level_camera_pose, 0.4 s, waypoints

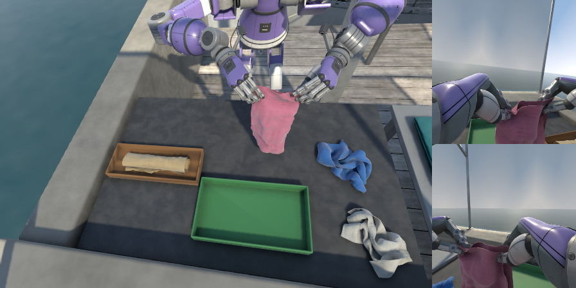R 76 513 481, 62 70 -37, -6 -42 -90, 0, tips 14 40 125, 20 51 126, 4 50 125, -12 47 122. L 185 513 473, -76 61 -23, 6 42 90, 0, tips 14 -39 125, 23 -50 126, 5 -50 126, -13 -47 121. Base. Camera 1647, -9 85 52, 99 11 0
R519628370562570463494458410000t500500500i500500500m500500500r500500500 L546628368424561477506542590000t500500500i500500500m500500500r500500500 B500500500

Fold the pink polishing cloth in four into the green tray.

R519628370562569463494458410000t504529487i499482492m500492496r500501500 Lt505471487i496518492m501508495r500499500 B512494497
